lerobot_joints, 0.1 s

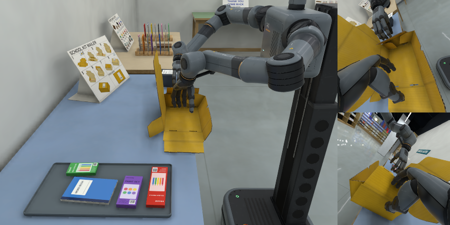R joints 63 74 -94 100 -13 38 71, 497 -106 964, 3 38 -93, 7 92 38, 52, tips 17 13 123, 27 81 125, 6 81 125, -16 81 121. L joints 50 72 -60 125 80 -56 -4, 483 134 967, -7 16 -98, -39 91 17, 70, tips 17 -4 125, 27 -87 124, 6 -93 124, -17 -93 121. Torso joints 713. Base. Camera 547 1212 1470, 1 -90 -44, -100 -1 0
{"right_j1.pos": 63.0, "right_j2.pos": 74.2, "right_j3.pos": -93.9, "right_j4.pos": 99.6, "right_j5.pos": -12.9, "right_j6.pos": 38.1, "right_j7.pos": 71.1, "right_grip.pos": 54, "right_thumb_x.pos": 17.0, "right_thumb_y.pos": 12.5, "right_thumb_z.pos": 123.4, "right_index_x.pos": 26.7, "right_index_y.pos": 81.1, "right_index_z.pos": 124.9, "right_middle_x.pos": 5.6, "right_middle_y.pos": 80.8, "right_middle_z.pos": 124.8, "right_ring_x.pos": -15.7, "right_ring_y.pos": 81.4, "right_ring_z.pos": 120.7, "left_j1.pos": 50.1, "left_j2.pos": 72.2, "left_j3.pos": -60.3, "left_j4.pos": 125.4, "left_j5.pos": 79.5, "left_j6.pos": -56.4, "left_j7.pos": -4.4, "left_grip.pos": 73, "left_thumb_x.pos": 17.2, "left_thumb_y.pos": -3.8, "left_thumb_z.pos": 124.7, "left_index_x.pos": 27.2, "left_index_y.pos": -86.7, "left_index_z.pos": 124.4, "left_middle_x.pos": 5.6, "left_middle_y.pos": -93.4, "left_middle_z.pos": 124.2, "left_ring_x.pos": -16.7, "left_ring_y.pos": -92.8, "left_ring_z.pos": 121.2, "t1.pos": 713.3, "forward.pos": 0.0, "left.pos": 0.0, "turn_left.pos": 0.0}

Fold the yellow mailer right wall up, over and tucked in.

{"right_j1.pos": 63.0, "right_j2.pos": 74.1, "right_j3.pos": -94.0, "right_j4.pos": 99.6, "right_j5.pos": -13.0, "right_j6.pos": 37.8, "right_j7.pos": 71.2, "right_grip.pos": 54, "right_thumb_x.pos": 16.9, "right_thumb_y.pos": 13.2, "right_thumb_z.pos": 123.2, "right_index_x.pos": 26.7, "right_index_y.pos": 80.9, "right_index_z.pos": 125.0, "right_middle_x.pos": 5.6, "right_middle_y.pos": 80.7, "right_middle_z.pos": 124.8, "right_ring_x.pos": -15.4, "right_ring_y.pos": 81.6, "right_ring_z.pos": 120.7, "left_j1.pos": 48.5, "left_j2.pos": 71.1, "left_j3.pos": -61.8, "left_j4.pos": 132.8, "left_j5.pos": 64.2, "left_j6.pos": -59.4, "left_j7.pos": 23.1, "left_grip.pos": 58, "left_thumb_x.pos": 17.2, "left_thumb_y.pos": -9.1, "left_thumb_z.pos": 123.2, "left_index_x.pos": 26.2, "left_index_y.pos": -77.3, "left_index_z.pos": 124.5, "left_middle_x.pos": 5.6, "left_middle_y.pos": -81.2, "left_middle_z.pos": 124.3, "left_ring_x.pos": -15.7, "left_ring_y.pos": -80.5, "left_ring_z.pos": 121.1, "t1.pos": 713.2, "forward.pos": -0.1, "left.pos": -0.1, "turn_left.pos": 0.0}
